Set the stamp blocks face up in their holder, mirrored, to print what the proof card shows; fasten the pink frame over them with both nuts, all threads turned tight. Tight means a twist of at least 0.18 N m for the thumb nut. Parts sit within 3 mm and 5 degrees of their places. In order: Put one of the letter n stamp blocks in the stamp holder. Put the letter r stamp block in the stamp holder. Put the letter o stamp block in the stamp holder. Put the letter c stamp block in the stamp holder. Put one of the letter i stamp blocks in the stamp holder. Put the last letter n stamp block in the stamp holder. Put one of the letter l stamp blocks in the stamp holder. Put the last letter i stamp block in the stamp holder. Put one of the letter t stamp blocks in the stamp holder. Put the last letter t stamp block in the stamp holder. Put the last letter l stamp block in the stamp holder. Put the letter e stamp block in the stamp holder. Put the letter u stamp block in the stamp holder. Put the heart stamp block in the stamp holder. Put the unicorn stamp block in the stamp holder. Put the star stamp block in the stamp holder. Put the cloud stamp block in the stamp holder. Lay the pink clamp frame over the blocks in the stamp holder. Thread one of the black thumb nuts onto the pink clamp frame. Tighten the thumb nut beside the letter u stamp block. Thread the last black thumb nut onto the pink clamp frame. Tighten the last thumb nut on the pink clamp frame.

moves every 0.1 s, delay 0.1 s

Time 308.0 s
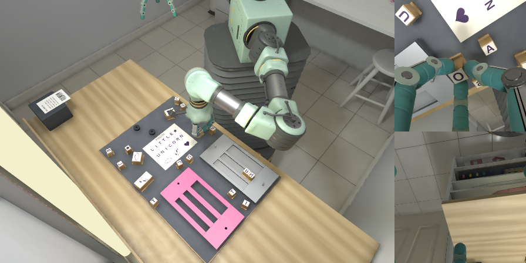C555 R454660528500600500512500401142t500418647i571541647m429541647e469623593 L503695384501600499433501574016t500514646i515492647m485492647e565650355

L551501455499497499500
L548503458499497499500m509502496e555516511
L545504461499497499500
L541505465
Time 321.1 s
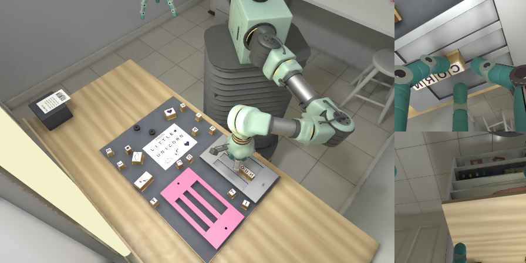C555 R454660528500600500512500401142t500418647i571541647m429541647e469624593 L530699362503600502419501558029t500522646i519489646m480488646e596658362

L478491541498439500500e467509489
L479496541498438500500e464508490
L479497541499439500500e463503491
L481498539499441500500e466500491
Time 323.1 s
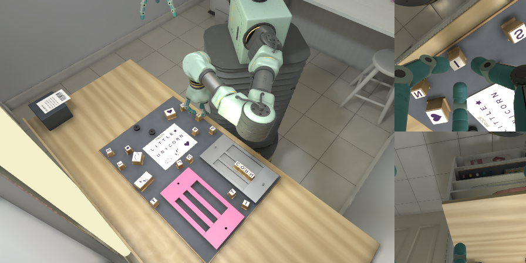C555 R454660528500600500512500401142t500418647i571541647m429541647e469624593 L499702417504600501568498427029t500522646i519489646m481489647e537642359

L501499501
hold
hold
L501502501
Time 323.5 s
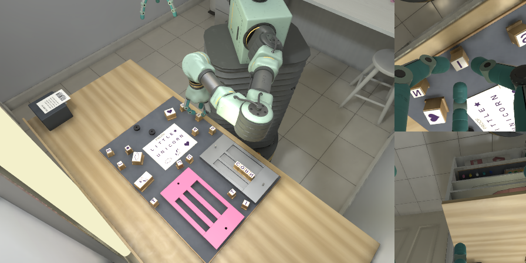C555 R454660528500600500512500401142t500418647i571541647m429541647e469624593 L498702417503600501569498428029t500522646i519489646m481489647e537642359

L501507500501500499500
L501512500
L501513500
L501513501
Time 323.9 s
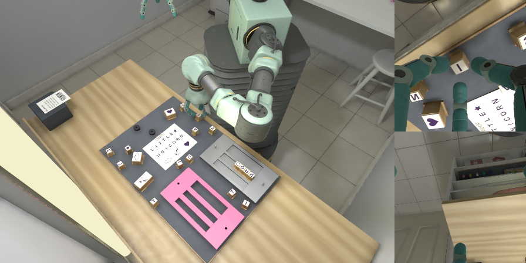C555 R454660528500600500512500401142t500418647i571541647m429541647e469624593 L498705417504600502569499428029t500522646i519489646m481489647e537644359

L501512501
L501509501t500496500i496502500m504503500
hold
L501501501500501500500t500496500i496502500m504503500
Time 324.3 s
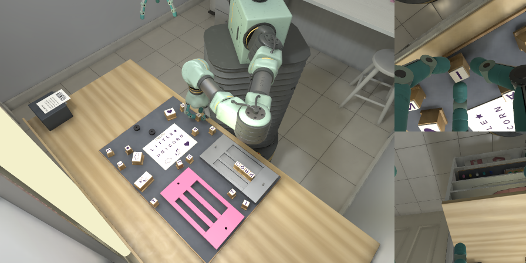C555 R454660528500600500512500401142t500418647i571541647m429541647e469624593 L498709417504600502569498428023t500520646i517490646m483490647e536645359

Lt500496500i496502500m505502500
Lt500496500i500500501m501500500
Lt500496500i501500500
Lt500496500
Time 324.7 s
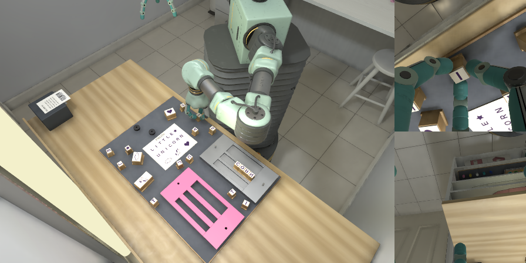C555 R454660528500600500512500401142t500418647i571541647m429541647e469624593 L498709417504600502569498427019t500515646i517491647m484491647e536645358

Lt500499499i495503498m505503498
L501497501t500498498i492504497m508504497
L501494501
L502486499500503500500t500497499
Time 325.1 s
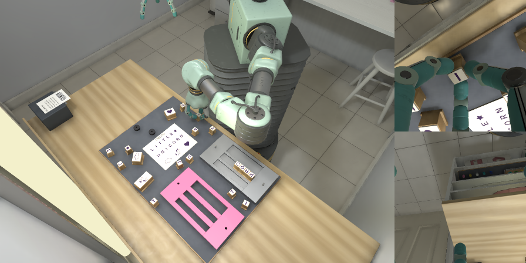C555 R454660528500600500512500401142t500418647i571541647m429541647e469624593 L498709417504600502569498427016t500514645i516492646m485493647e536645359

L504478496500508500500
L507472488500520501500t500498499m506502497
L512471479500535501500
L516475471501548502500
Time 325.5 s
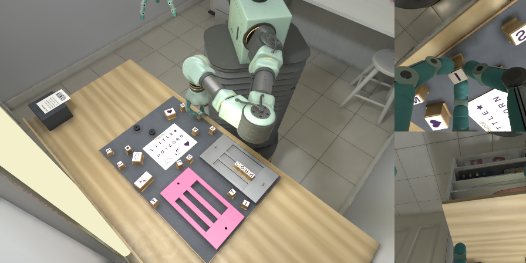C555 R454660528500600500512500401142t500418647i571541647m429541647e469624593 L500701414504600501554499416016t500514646i516492647m485493646e541643358

L519481467501556502500
L520487466501559502500m506502498
L520491466500559501500
L519494467499559501500
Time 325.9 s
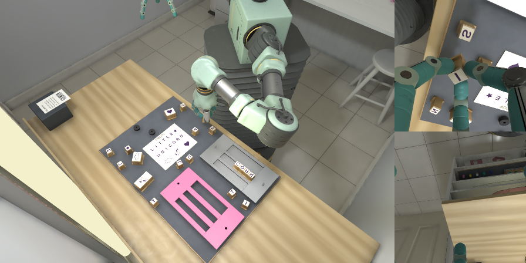C555 R454660528500600500512500401142t500418647i571541647m429541647e469624593 L506696402502600501494501400016t500514645i515492646m485493647e556647355

L518496467499558501500
L519497467499558501500
L519498468499557501500
L519499468499558500500
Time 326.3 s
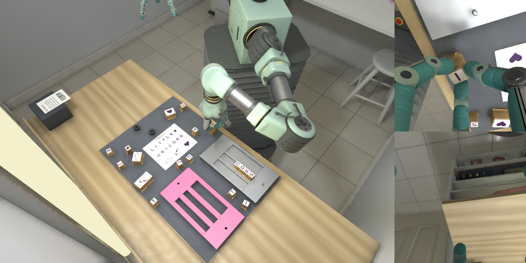C555 R454660528500600500512500401142t500418647i571541647m429541647e469624593 L512696391501600500435500424016t500514645i515492646m485493647e569654355

L519499467498558500500
L519499466498559500500
L519500466498559500500
L519501466498559500500
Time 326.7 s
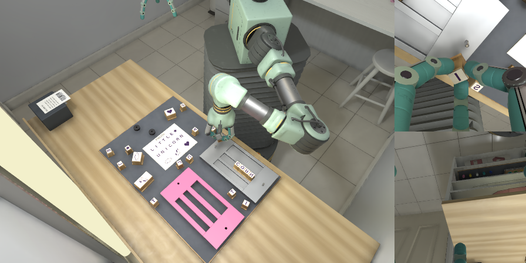C555 R454660528500600500512500401142t500418647i571541647m429541647e469624593 L518696380500600498402499479016t500514645i515492646m485493647e581658358

L519503466498559499500
L519506467498558499500e532500509
L518509469498555499500
L515512474498547500500
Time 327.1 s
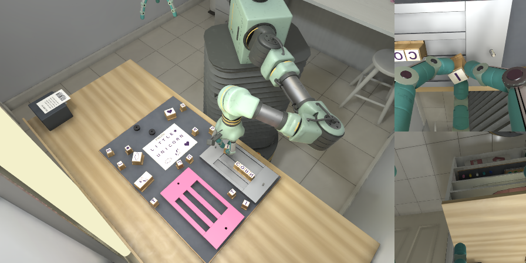C555 R454660528500600500512500401142t500418647i571541647m429541647e469624593 L524698369499600497410500543016t500514645i515492646m485493647e592657361

L511514481498535500500
L507513489499521500500
L504509495499511500500
hold
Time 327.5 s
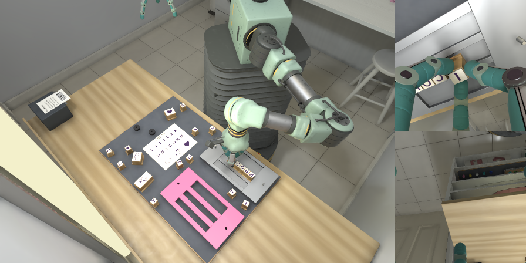C555 R454660528500600500512500401142t500418647i571541647m429541647e469624593 L527703364498600496427501569016t500514645i515492646m485493647e597657363

hold
Lt500499500m507503497
hold
L501498501500499500500
